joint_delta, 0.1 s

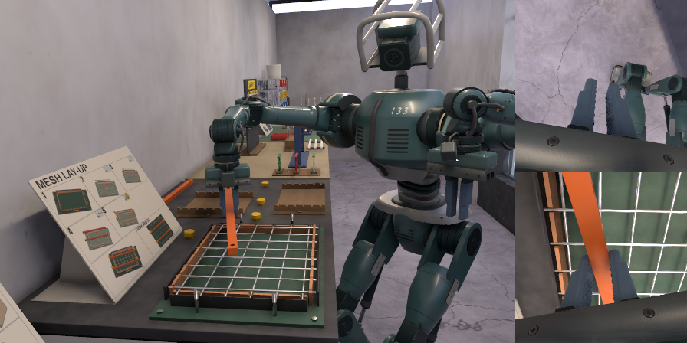R joints 100 25 -102 74 -79 86 -11, 551 -137 103, 0 0 -100, -85 53 0, 20. L joints 123 82 -106 126 103 -100 45, 328 339 165, 0 0 -100, 0 -100 0, 13. Torso joints 316. Base. Camera 1089 728 436, -58 -79 -22, -80 60 -5

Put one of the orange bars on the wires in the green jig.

R477423500387502496530481 L500501500501500500500500
